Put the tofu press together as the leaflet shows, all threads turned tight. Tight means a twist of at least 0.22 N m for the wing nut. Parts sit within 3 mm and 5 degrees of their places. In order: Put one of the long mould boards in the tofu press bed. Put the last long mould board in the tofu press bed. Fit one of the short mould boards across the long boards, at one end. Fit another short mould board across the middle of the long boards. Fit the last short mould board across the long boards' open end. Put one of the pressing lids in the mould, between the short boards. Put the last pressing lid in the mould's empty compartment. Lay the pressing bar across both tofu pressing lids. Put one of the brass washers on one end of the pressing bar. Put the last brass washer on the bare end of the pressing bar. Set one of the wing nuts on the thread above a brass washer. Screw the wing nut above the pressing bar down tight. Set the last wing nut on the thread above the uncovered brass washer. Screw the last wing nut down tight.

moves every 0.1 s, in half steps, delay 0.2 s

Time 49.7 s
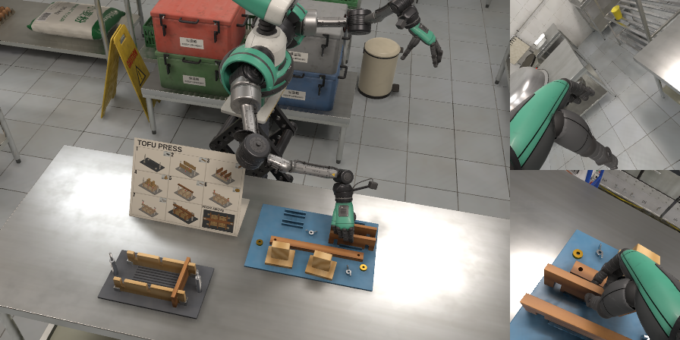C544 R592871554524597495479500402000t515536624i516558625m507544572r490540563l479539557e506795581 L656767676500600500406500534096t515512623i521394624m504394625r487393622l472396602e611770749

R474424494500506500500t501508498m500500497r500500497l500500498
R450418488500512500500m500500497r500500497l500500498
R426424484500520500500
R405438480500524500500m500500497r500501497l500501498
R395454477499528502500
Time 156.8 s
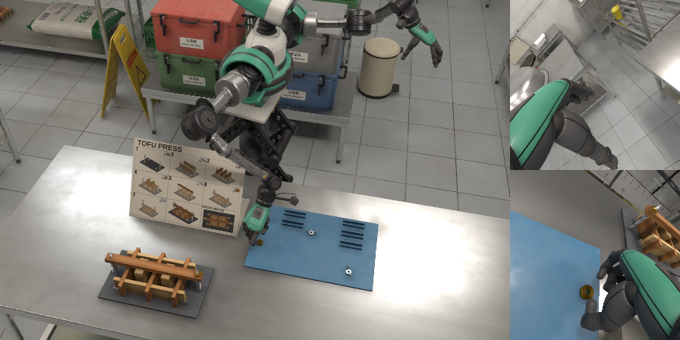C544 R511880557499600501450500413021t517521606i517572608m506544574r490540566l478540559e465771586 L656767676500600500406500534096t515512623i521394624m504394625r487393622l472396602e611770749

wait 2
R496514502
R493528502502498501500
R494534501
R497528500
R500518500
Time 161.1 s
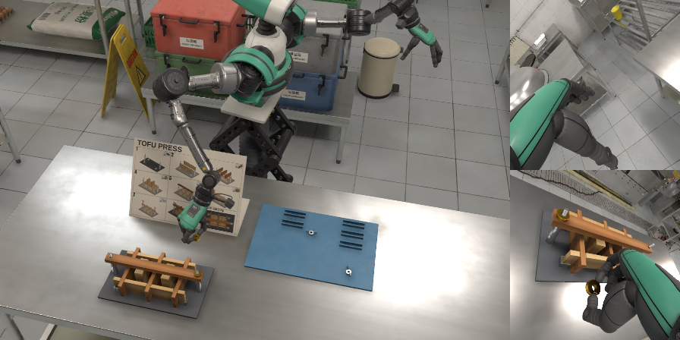C544 R449859541499600501431500427010t517529606i518564608m506544567r490542559l478541554e440753614 L656767677500600500406500534096t515512623i521394624m504394625r487393622l472396602e611770749

R395480471500512500500e498496506
R395480471500512500500e499498502
R396480473499512502500e500504497
R397480471499512502500e499512494
R397482471500512500500t499502499i501497498e500520490
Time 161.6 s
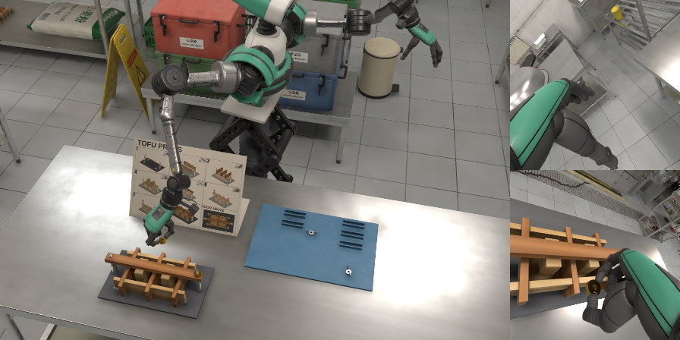C544 R424854534499600501425500434010t517529606i518564608m506544567r490542559l478541554e439752615 L656767676500600500406500534096t515512623i521394624m504394625r487393622l472396602e611770749

R395484471500512500500t499503499i501495498e499530486
R396486470500512500500m500500499r500500499e498542483
R399494472500512500500t500503499m500500498l500500499
R412504475500510500500r500500498
R438516481499508502500m500500498
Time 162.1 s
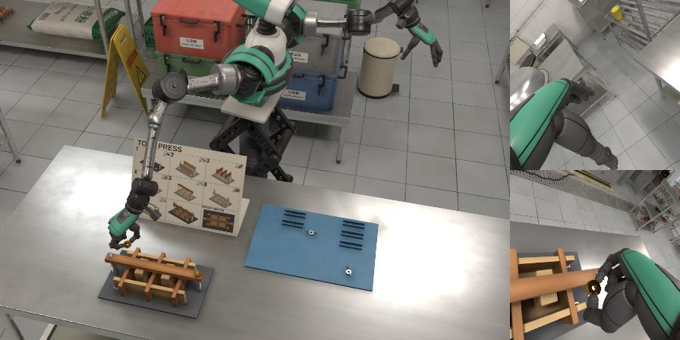C544 R398850527500600502418501442010t517529607i518563608m506544566r490542559l478541554e439761612 L656767676500600500406500534096t515512623i521394624m504394625r487393622l472396602e611770749

R466526488l500501499
R487520494
hold
Rt500502499i500497499m500500501r500500501l501499501
Rm500500502r500500502
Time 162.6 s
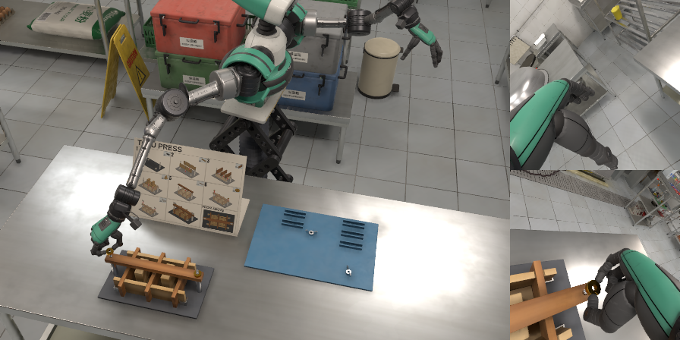C544 R388854524499600501416500445010t517529607i518563608m506544565r490542557l478542552e440770608 L656767676500600500406500534096t515512623i521394624m504394625r487393622l472396602e611770749

Rm500500503l501499502
R499500502502502501500
hold
R499504502499502502500
R499510502
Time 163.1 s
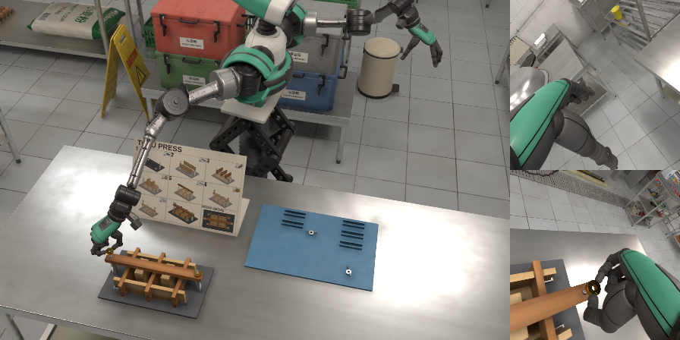C544 R388854524498600502416499446010t517529607i518564608m506544568r490542560l479540554e440770608 L656767676500600500406500534096t515512623i521394624m504394625r487393622l472396602e611770749

R500514500500500500500
R500514500
R500516500
R500518500
R500518500
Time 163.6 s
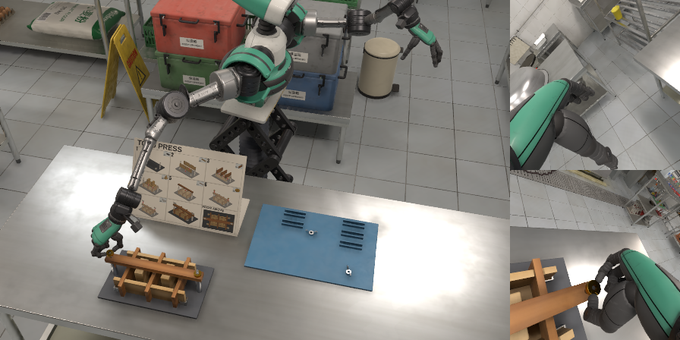C544 R388858524498600501416499446010t517529607i518564608m506544568r490542560l479540554e441772607 L656767676500600500406500534096t515512623i521394624m504394625r487393622l472396602e611770749

R500518500
hold
hold
hold
Rt500501499r500500501
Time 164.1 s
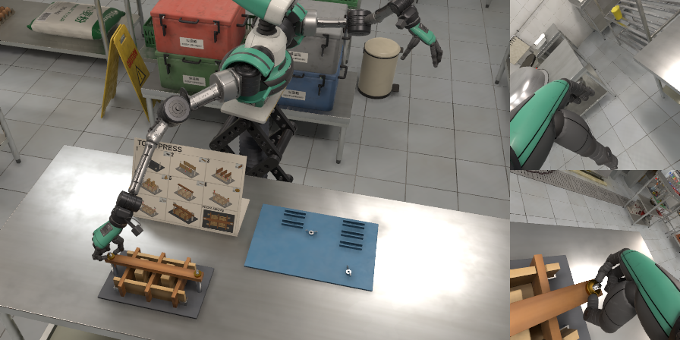C544 R388861524498600501416499446010t517529607i518564608m506544568r490542560l479540554e441775607 L656767677500600500406500534096t515512623i521394624m504394625r487393622l472396602e611770749

Ri500499500r500500501
R500498500t500499500i500501500r500500499
R500494500t500498500r500500499
R500480500t500497500i500502500
R499466502t500497500i500502500
R500460503t499495500i499506500m500500502r500500502l500500501
